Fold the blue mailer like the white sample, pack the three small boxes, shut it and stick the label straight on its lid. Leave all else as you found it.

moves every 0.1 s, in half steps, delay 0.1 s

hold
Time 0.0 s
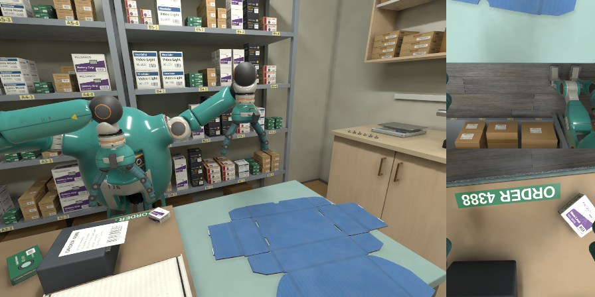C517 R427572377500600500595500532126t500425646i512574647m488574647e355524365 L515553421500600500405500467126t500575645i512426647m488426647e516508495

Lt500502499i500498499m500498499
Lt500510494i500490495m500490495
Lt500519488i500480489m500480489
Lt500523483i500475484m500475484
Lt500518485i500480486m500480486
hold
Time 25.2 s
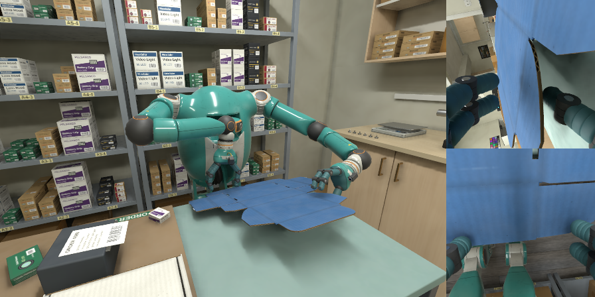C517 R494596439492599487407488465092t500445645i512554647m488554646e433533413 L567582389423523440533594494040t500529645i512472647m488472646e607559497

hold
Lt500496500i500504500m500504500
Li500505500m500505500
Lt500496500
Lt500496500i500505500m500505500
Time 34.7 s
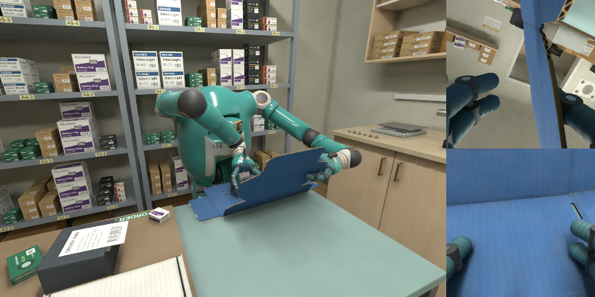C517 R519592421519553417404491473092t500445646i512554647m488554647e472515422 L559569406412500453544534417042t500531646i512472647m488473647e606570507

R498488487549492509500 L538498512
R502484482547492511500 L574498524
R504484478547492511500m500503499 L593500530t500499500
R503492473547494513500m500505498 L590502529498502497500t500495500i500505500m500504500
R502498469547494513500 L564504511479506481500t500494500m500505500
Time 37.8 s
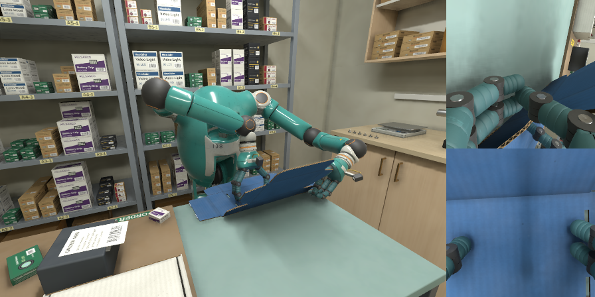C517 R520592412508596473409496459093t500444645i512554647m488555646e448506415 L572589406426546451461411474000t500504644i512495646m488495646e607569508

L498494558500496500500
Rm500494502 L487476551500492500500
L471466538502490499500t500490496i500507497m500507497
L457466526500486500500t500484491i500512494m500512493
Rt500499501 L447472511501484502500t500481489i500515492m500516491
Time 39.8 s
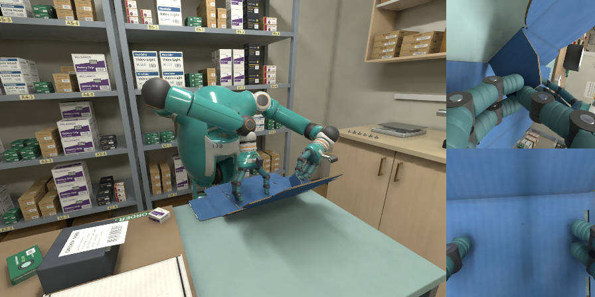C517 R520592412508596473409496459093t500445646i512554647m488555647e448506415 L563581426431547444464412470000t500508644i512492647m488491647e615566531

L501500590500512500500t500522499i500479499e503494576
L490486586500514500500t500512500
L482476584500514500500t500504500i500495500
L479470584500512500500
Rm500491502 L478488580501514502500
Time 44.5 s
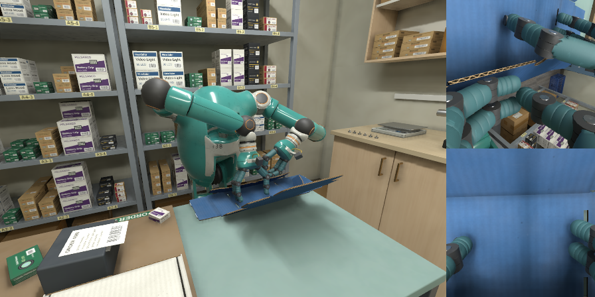C517 R520592412508596472409496459091t500445646i512554647m488553646e448506415 L535583435431566469440425472000t500506643i512492643m488493645e613564514

L507508500500500503500t500499502i500497504m500502502
Rt500499500 L503496515496500508500t500497501i500497504m500503501
L502490538493502515500t500496500i500499503m500504500
L505490558493502517500i500502502
Rm500492502 L520500572491500519500t500499500i500501501m500501500
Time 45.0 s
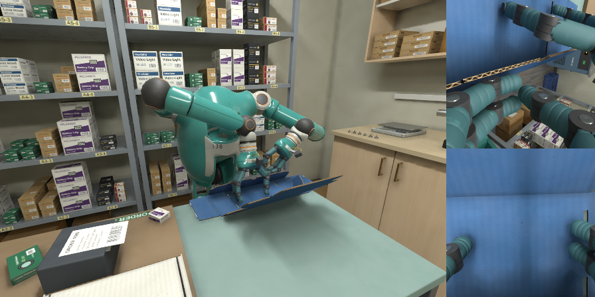C517 R520592412508596473409496459091t500445646i512554647m488553647e448506415 L535581440427560467446420475000t500506646i512493646m488494647e614565520

Rt500499500 L531508574491500519500t500492496i500504497m500507497
L524508547497502512500t500485492i500510494m500513494
R498522501502500499500t500498499m500492501 L509504516t500475484i500518490m500521489
Rm500492501 Lt500479487i500515492m500518491
L500502497500500500500t500486492i500510495m500512494
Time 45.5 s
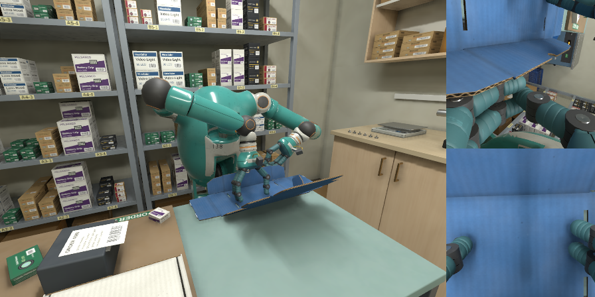C517 R520592412508596473409496460091t500445645i512554647m488553647e448506415 L539581453422551464454414479000t500501643i512497645m488498646e615567540

R500522503t500498500m500493501 Lt500494497i500504499m500506498
Lt500501500i500499501m500501500
Rm500494502 Lt500502500i500497501m500499500
Rt500498501 Lt500502500
Rm500494502 L502502499t500500499i500499500
L515510511500502503500
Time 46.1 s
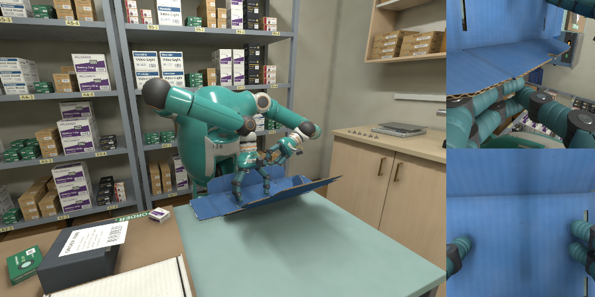C517 R520592412508596472409496460091t500445645i512554647m488553647e448506415 L539581453422551464454414479000t500504644i512495646m488496646e615567540

Rm500494501 L533520528499502506500
Rt500497500 L548528529499502506500
L558528515498504504500
L556516492498504504500
Rm500495501 L548500471i500501500
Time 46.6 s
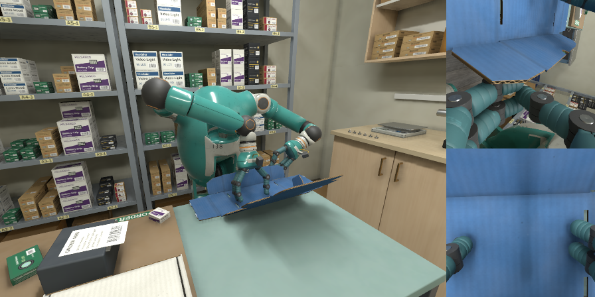C517 R520592412508596473409496459091t500446646i512554647m488553647e448506415 L549586458419548465456412481000t500504644i512494646m488496646e614567550

L537490452
Rt500496500 L525486438
L508486435
L492488437
L474492447t500499500
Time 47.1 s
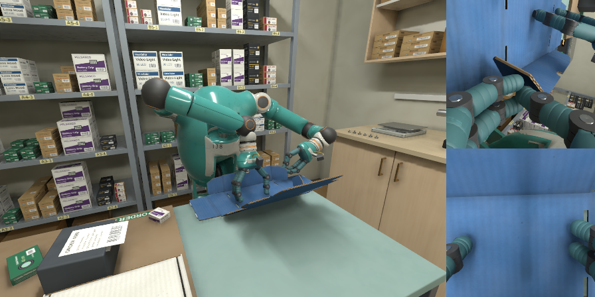C517 R520592412508596473409496459091t500445646i512554647m488553647e448506415 L557584446418547465457411482000t500504644i512495646m488496646e615568539

L464496457
L459500468
Rm500496502 L460502479
Rt500496500 L461504491
Rm500496501 L463502497
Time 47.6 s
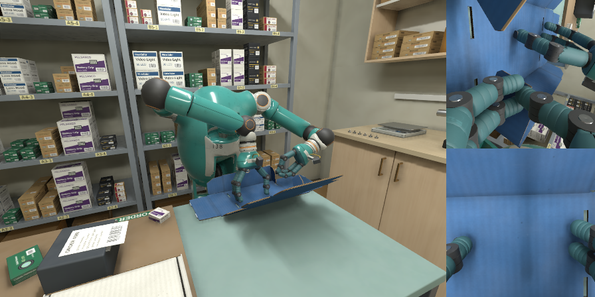C517 R520592412508596473409496459091t500445646i512554647m488553646e448506415 L548583436419547466457412482000t500504644i512495646m488496646e613570526

Rt500495499m500496501 L468504501
L475506503
Rm500497501 L501502502
Rt500497500 L539498496
L562498505t500500499
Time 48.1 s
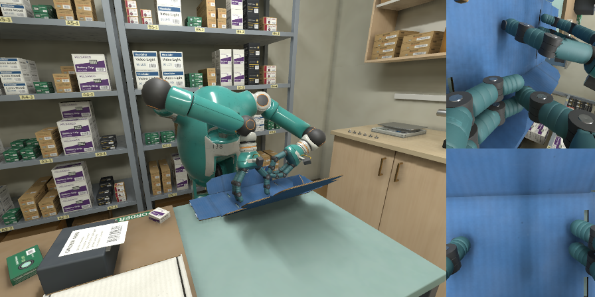C517 R520592412508596473409496459093t500443645i512554647m488554646e448506415 L541583436419547465457411482000t500504644i512495646m488496646e612571525

L567500518
Rt500498500 L564504538t500505501i500496501m500495501
L558508554500500503500t500519502i500484501m500481502
L539496565498500504500t500529502i500474501m500469501
Rm500497502 L521480574498500504500t500529500i500475500m500474500
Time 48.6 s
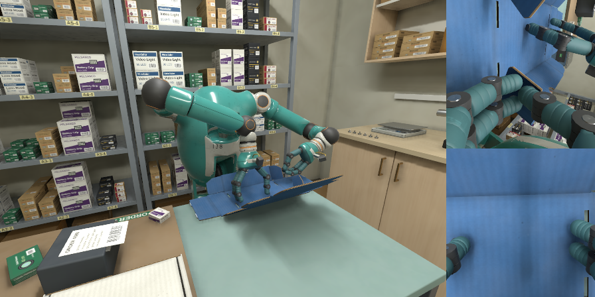C517 R520592412508596473409496459093t500444645i512554647m488554646e448506415 L557583442419546465457411482000t500506644i512493646m488494646e615568537

Rt500499501 L506484574i500482500m500481499e499488577
L501502570500502503500t500508499m500491499e491496573
L499534547501502504500t500502500
L500566517499500506500i500498500m500499500
L507560485
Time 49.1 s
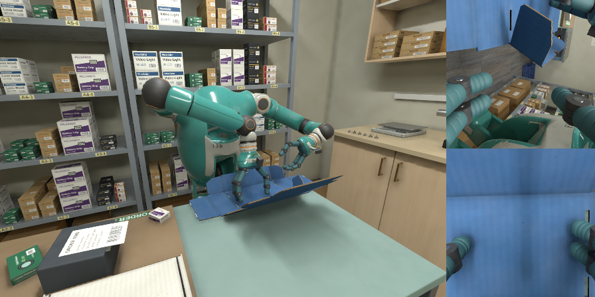C517 R520592412508596473409496459093t500444646i512554647m488554647e448506415 L561583462417543464460410483056t500538645i512466647m488464647e614566556

L515526460m500501500
Rt500499499m500496501 L520504446
L522500445
L515492462
L503478483
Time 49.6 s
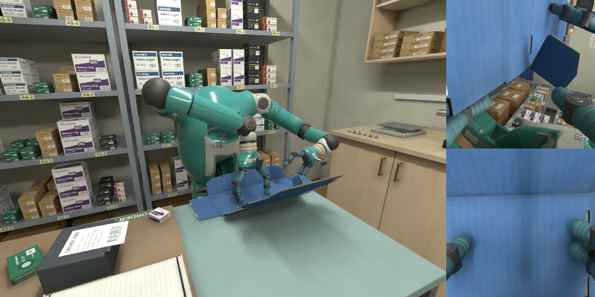C517 R520592412508596473409496459093t500444645i512554647m488554647e448506415 L565591453416542464462409483056t500537645i512465647m488464647e612571548

L491468491
L483462490
L475464489
L472466488
Rt500500501 L474468481i500502500
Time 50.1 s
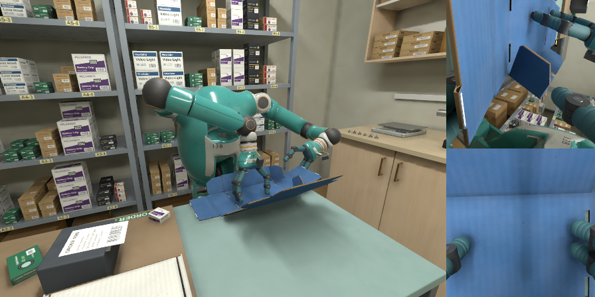C517 R520592412508596473409496459093t500444645i512554647m488555647e448506415 L562583450417542464461409483057t500537645i512463647m488463647e614568544

Rm500495501 L479468471t500499500i500503499
L485460462
L490450455
L483450453m500502500
L471460449
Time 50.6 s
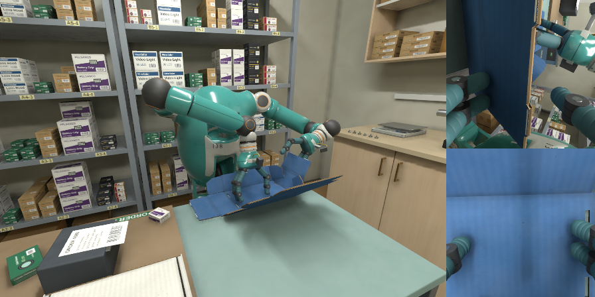C517 R520592412508596473409496459093t500444645i512554647m488555646e448506415 L557573443417542464462409483056t500537645i512464646m488463647e616565534

L461478452500500500500i500502500
L454496459m500502499
L454512467
L457522474
L462526481i500500501
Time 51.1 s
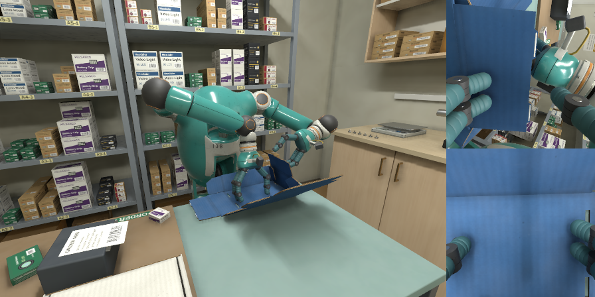C517 R520592412508596473409496459093t500444646i512554647m488555646e448506415 L546567430416542464462409483054t500537645i512466646m488465646e614565519

Rm500494502 L467528484
L495506496i500498501m500499501
L530474511i500497501m500498501
L561458523i500495501m500497501
Rt500501501 L581458533
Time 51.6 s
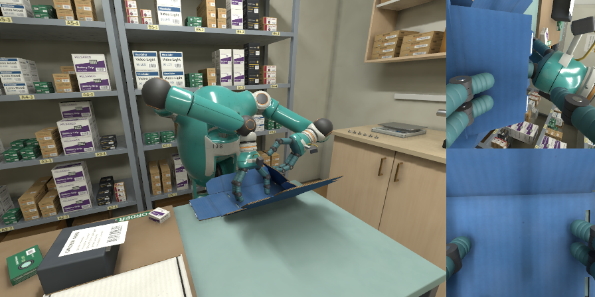C517 R520592412508596473409496459093t500444646i512554647m488555646e448506415 L542569428417542464461409483052t500537645i512468646m488467646e613565517

Rt500501501 L578474533
Rt500501500 L565494525
L557504521i500501499
L554506520
L538504515i500501500
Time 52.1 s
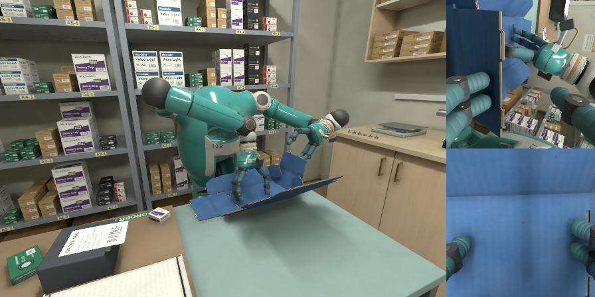C517 R520592412508596473409496459093t500445646i512554647m488555647e448506415 L562562437417542464462409483055t500537645i512464647m488464647e618560528

Rm500493501 L515502504
L503502498
hold
hold
hold
L472504485
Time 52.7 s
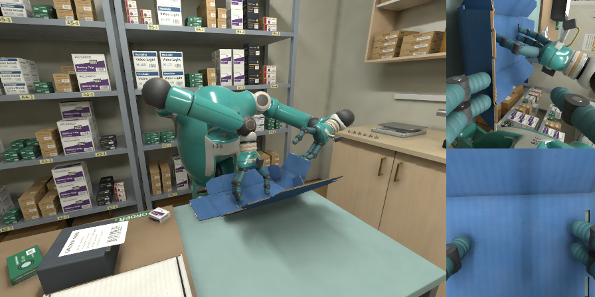C517 R520592412508596473409496459093t500444645i512554647m488555646e448506415 L567562439417542464462409483055t500537645i512464647m488464647e618560531

Rm500493502 L443508472
L433514469
L440518472
L444516474
L445514475
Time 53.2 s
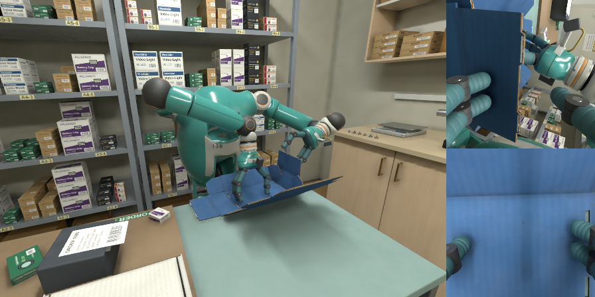C517 R520592412508596473409496459093t500444645i512554647m488555647e448506415 L554565433416542464462409483055t500537645i512464647m488464647e616563524

Rt500502501m500492502 L453522479
L463534482i500499500
L475542486i500498500
Rm500492501 L484546492i500496500
L491542494m500496501
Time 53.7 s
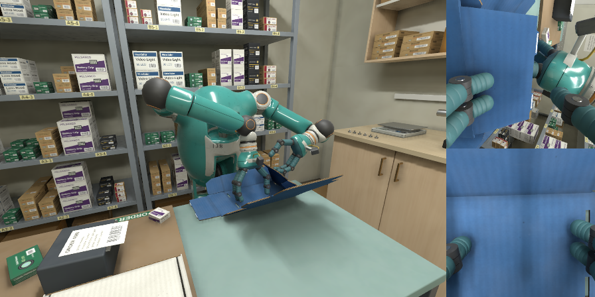C517 R520592412508596473409496459092t500445646i512554647m488555647e448506415 L543571429416542464462409484051t500537645i512468646m488468646e612567518

L494534495i500490502m500491502
L497516495i500485503m500486503
L502492499i500481503m500482503
Rt500501500 L513464505i500479503m500480503
Rm500491502 L531444512i500481502m500482502
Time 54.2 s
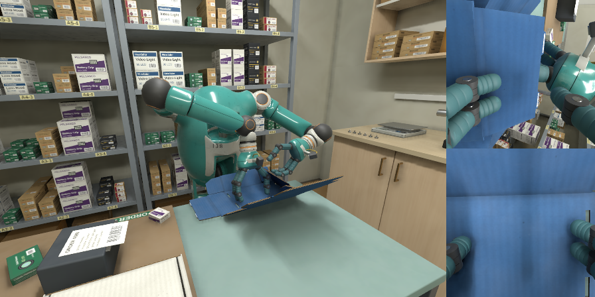C517 R520592412508596473409496459093t500445646i512554647m488555646e448506415 L542573428417542464461409484048t500537645i512472645m488471645e611568518

Rt500502500 L557442521m500489501
L575456530m500503500
L573480529i500503499m500508499
L562498525i500509499m500509499
Rm500491501 L557504521i500510499
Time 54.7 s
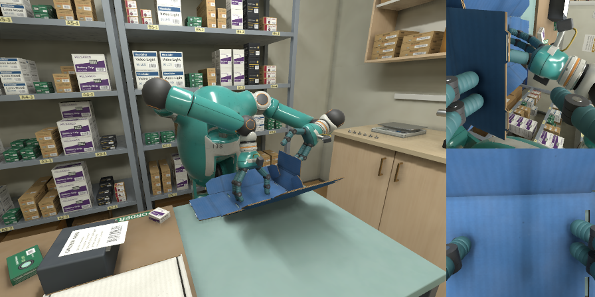C517 R520592412508596473409496459093t500444645i512554647m488555647e448506415 L555562434417542464461409483064t500537645i512453647m488457647e617560525

L553506519m500503500
L533506511i500504500
hold
hold
L500500497
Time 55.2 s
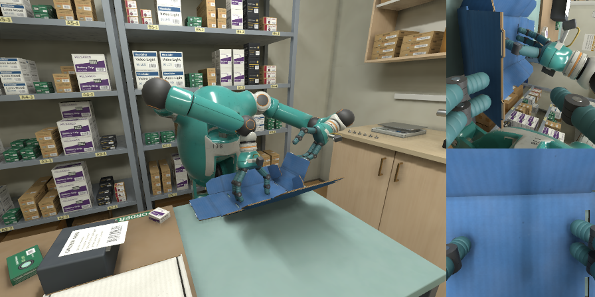C517 R520592412508596473409496459093t500444645i512554647m488554646e448506415 L567562439417542464462409483055t500537645i512464646m488464647e618559531

L504500499
Rt500503501m500491502 L519490509
L530478518
L527466513
L511458505502500496500
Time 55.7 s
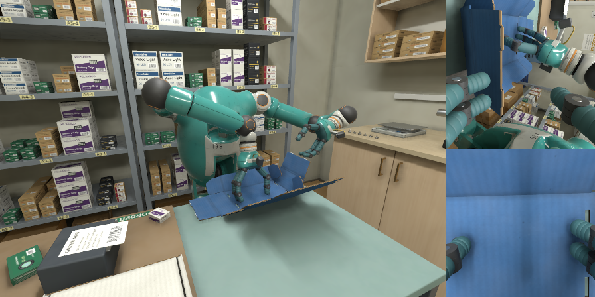C517 R520592412508596473409496459093t500444646i512554647m488555646e448506415 L570560441417542464462409483055t500537645i512464646m488464647e619558533

Rt500503500 L475454493506498474500
L441458483509494451500
L422474477512492442500e509416427
R496520501m500490502 L417494473511490440500t500505500i500496500m500496500
R496510501 L415508470510490441500t500513500i500487500m500487500
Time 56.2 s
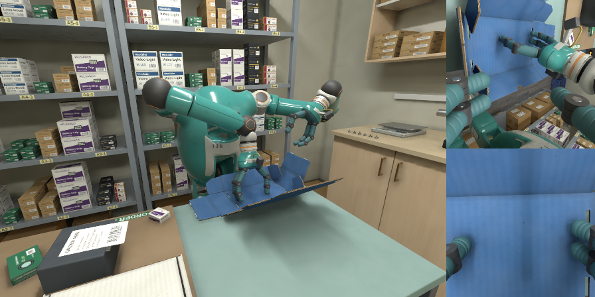C517 R520592412508596473409496459092t500445645i512554647m488555647e448506415 L559549439438571465433430475055t500537645i512464646m488464647e623541523

R490500500 L417512471511490443500t500518500i500482500m500482500
R463498490m500491501 L419518469511490440500
R435498478500502497500t500499500 L425526470510490439500t500508500
R419500469t500498500m500499500 L439546473510492441500
R419502469500502500500m500506499 L455568475510492446500e408464403
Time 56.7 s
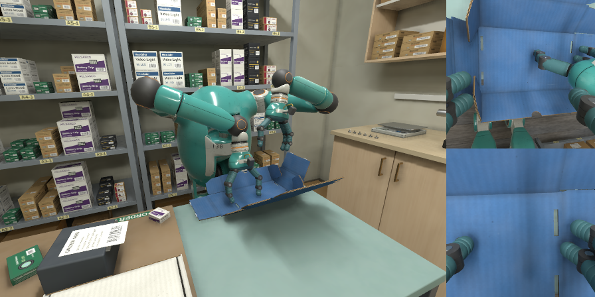C517 R510591409508596473408497460086t500447646i512554647m488545648e440505414 L539556431489595471410478463091t500555645i512447647m488447647e609524487

R421504473500502500500m500508499e425490505 L472582478506494461500e432486436
R428502475500502500500m500508499 L485584479503496480500
R457500484m500505499 L493582476503498493500
L497582468502500499500
R499502498 L505578459
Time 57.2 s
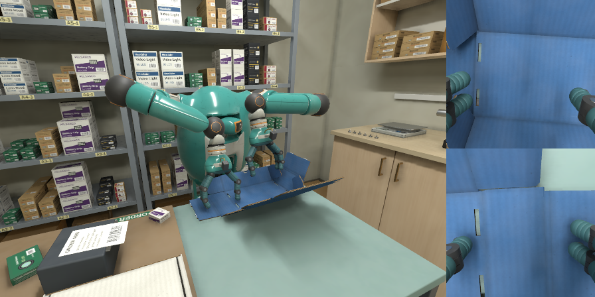C517 R493591403508596473408497461091t500445646i512554647m488554647e421503416 L534577424515596477409504459092t500555645i512446646m488446647e592524471

R500498500502500499500t500506500i500497500m500497500 L510570456
R493478505509498489500i500496500m500495500 L509552471
R485456510515494477500 L503534490
R479444512519492472500i500496500m500495500 L498528501
R479446515519492472500i500496500m500495500 L497526502
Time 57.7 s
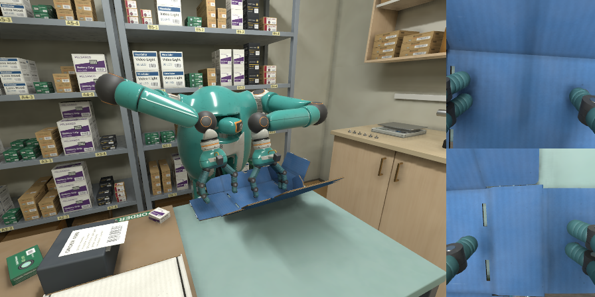C517 R492584404520596481409510459082t500451646i512550647m488550647e413502418 L535591417514596476409504460092t500555645i512446646m488446647e590533470

R482446513520492473500t500501500i500496500m500495500 L500518500
R481448511522490472500t500502500i500496500m500495500
R481446508521492470500t500503500i500496500m500495500
R483450507517492473500t500503500i500496500m500495500
R491468504511494485500t500503500i500495500m500495500 Lt500502500
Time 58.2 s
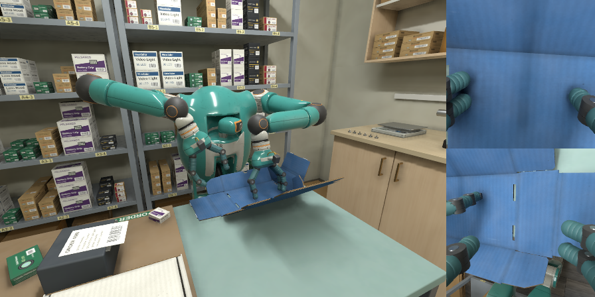C517 R487569408546589500420541457074t500453646i512545647m488543647e392501428 L535592417514596476409503460091t500554645i512446646m488445646e590534470

R498490501t500503500i500495500m500495500 Lt500502501
R502500499502500499500t500503500i500495500m500495500
Rt500505500i500495500m500495500e500494503 Lt500502501m500501501
Rt500505500i500495500m500495500
Rt500505500i500495500m500495500 Lt500502500
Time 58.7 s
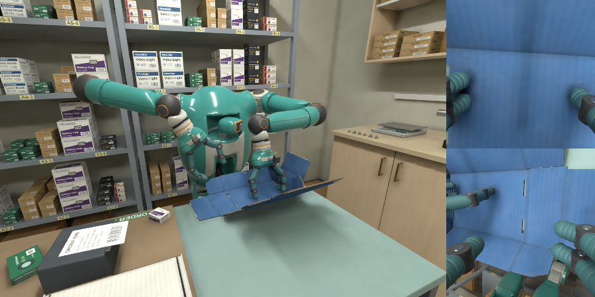C517 R486566409550587504422547458062t500458646i512538647m488536647e388501430 L535592417513596476408502460091t500555646i512446646m488446646e591534470

Rt500505500i500495500m500495500
Rt500505500i500495500m500495500 Lt500503500
Rt500505500i500495500m500495500
R500502497t500505500i500494500m500495500
Rt500505500i500494500m500495500
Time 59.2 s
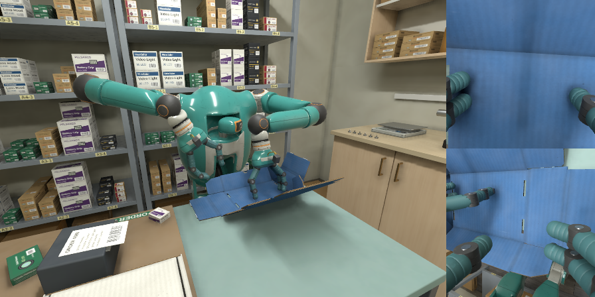C517 R486567409550587504422547458048t500465646i512531647m488529647e388501430 L535592417513596476408503460091t500555646i512446646m488446646e590534470

Rt500505500i500494500m500495500
R500500497t500505500i500494500m500495500 Lt500503500
Rt500505500i500494500m500495500
Rt500505500i500494500m500495500
Rt500505500i500494500m500495500
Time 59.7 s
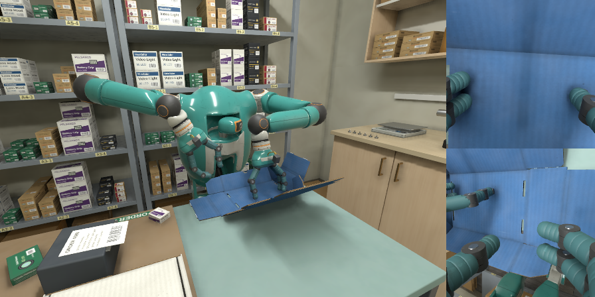C517 R486567409550587504422547458034t500472646i512523647m488523647e388501430 L535592417513596476408503460092t500555646i512446646m488446646e590534470

Rt500505500i500494500m500495500e496512498
Rt500505500i500494500m500495500e494530495
Rt500505500i500494500m500495500e493540493 Lt500504500
Rt500505500i500494500m500495500e494540495
Rt500505500i500494500m500495500e495544493 Lm500500501
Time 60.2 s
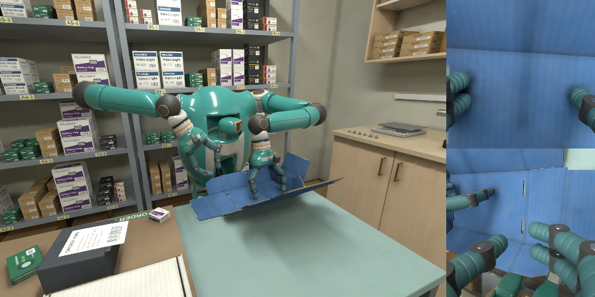C517 R486567409550587504422547458018t500480646i512514647m488515647e387506429 L535592417513596476408503460092t500555646i512446646m488446646e591534470

Rt500505500i500494500m500495500e498544494 Lm500500501
Rt500505500i500494500m500495500e500548493
Rt500505500i500494500m500494500e501548494
R500502497t500505500i500496499m500494500e503552493
Rt500505500e504554495
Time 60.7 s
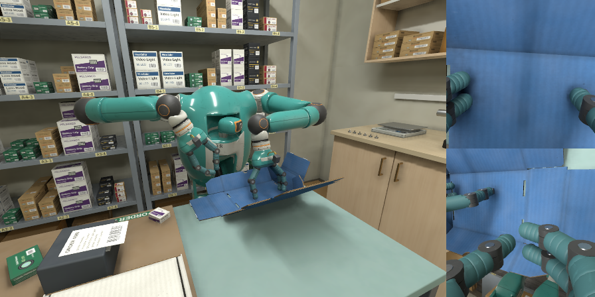C517 R486567409550587504422547458004t500487646i512507647m488509647e386519428 L535592417514596476409503460092t500555646i512446646m488446647e590534470

Rt500505500e508560494
Rt500505500e511562495
Rt500506498i500495499m500495498e515564494 Lt500504499
Rt500515492i500488495m500487494e519566496
R500500497t500521487i500482491m500482490e526570499 Lm500499500
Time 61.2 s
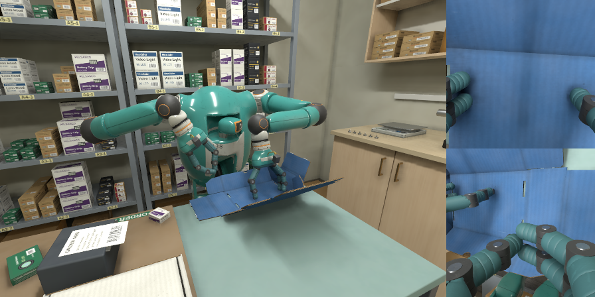C517 R486567409550587504422547458000t500494645i512503646m488503646e388535426 L535592417514596476409503460092t500555645i512446646m488446647e591534470

Rt500518489i500486492m500486492e532570499 Lt500503500
Rt500512493i500490495m500490495e537572500
Rt500507496i500494497m500495497e543572501
R500502497t500501499i500500499m500499500e547568503
Rt500498500i500502500m500502500e542556504
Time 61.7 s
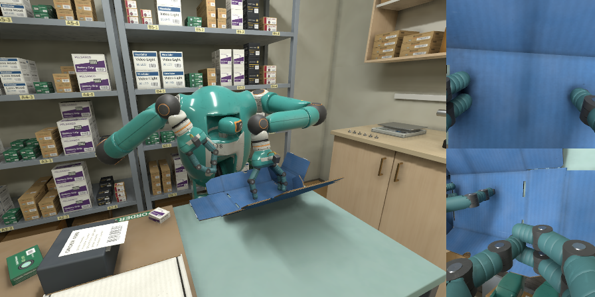C517 R486567409550587504423547458000t500496644i512501645m488501645e397555427 L535592417514596476409503460092t500555645i512446646m488446646e590534470

Rm500502500
Rm500501500
R499500498 Lm500499501
hold
hold
R486516470509502489500e472504515
